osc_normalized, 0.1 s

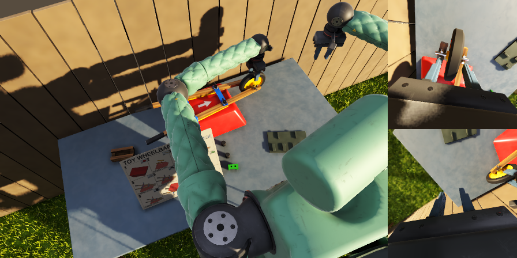R 634 -475 396, 0 0 -100, 38 93 0, 34. L 797 -256 206, 0 0 -100, -100 -2 0, 50. Base. Camera -5 283 1303, 49 -11 -87, -35 -93 -8

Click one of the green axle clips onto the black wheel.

[-0.037, 0.097, -0.062, 0.001, 0.000, 0.163, -0.14, -0.019, 0.073, 0.104, 0.000, 0.000, 0.000, 0.10, 0.000, 0.001, 0.001]
